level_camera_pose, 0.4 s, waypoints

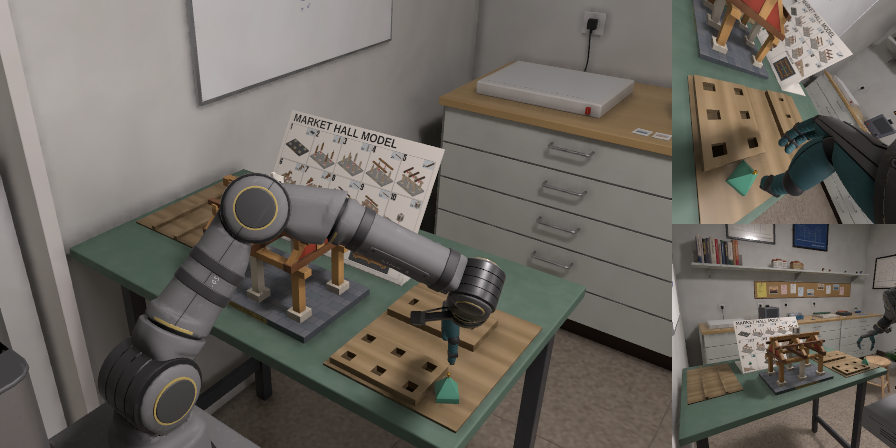R 182 695 866, 0 100 0, 7 0 100, 44, tips 13 11 105, 18 68 105, 3 68 106. Base. Camera 803, 0 48 88, 100 0 0
R545674466500600500507500600044t500500500i500500500m500500500 B500500500

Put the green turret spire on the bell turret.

R547696465500600500507500600044t500499500
